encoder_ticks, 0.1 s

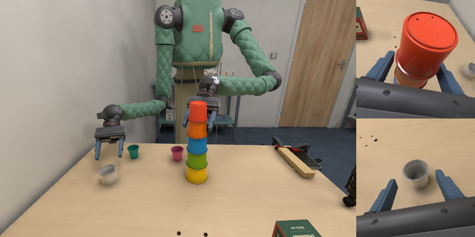R joints 1 3 36 100 37 -53 139, 697 -590 84, 86 -5 -51, -6 -100 0, 71. L joints 45 9 -72 90 3 -49 -129, 805 -277 214, 72 -50 -48, -57 -82 1, 76. Torso joints 832. Camera 1274 -456 426, -91 22 -35, 24 97 -2
2058,2078,2458,3189,2471,1445,3632,71,2565,2151,1225,3074,2077,1485,582,76,832

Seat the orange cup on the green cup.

2058,2078,2458,3189,2471,1444,3632,71,2565,2151,1225,3074,2078,1485,582,86,832
